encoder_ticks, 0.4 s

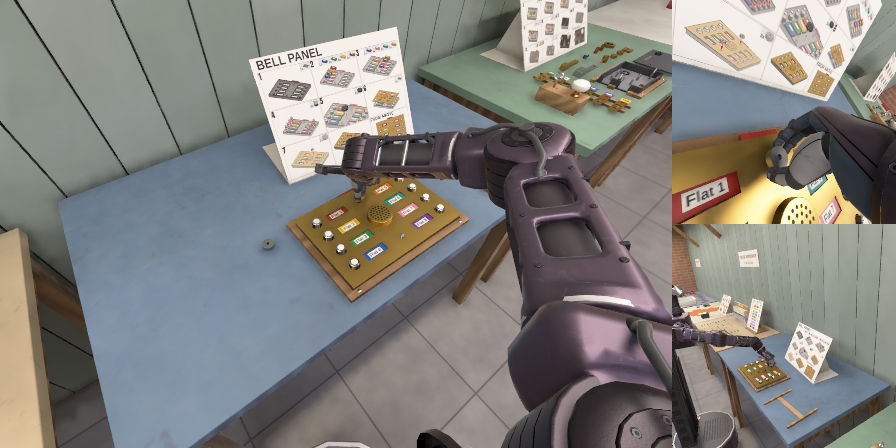R joints 85 42 -111 77 50 -59 90, 616 -281 44, 0 0 -100, 82 -58 0, 22, tips 11 19 105, 21 53 106, 6 54 106, -8 34 48, -18 34 44. Torso joints 699. Base. Camera 124 -31 567, 61 -24 -76, -36 -93 0
3015,2522,790,2919,2620,1371,3074,22,11,19,105,21,53,106,6,54,106,-8,34,48,-18,34,44,699,0,0,2048

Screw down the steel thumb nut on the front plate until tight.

3011,2520,789,2918,2601,1373,3088,81,13,-10,103,20,87,104,6,87,105,-8,34,53,-17,33,46,699,0,0,2048
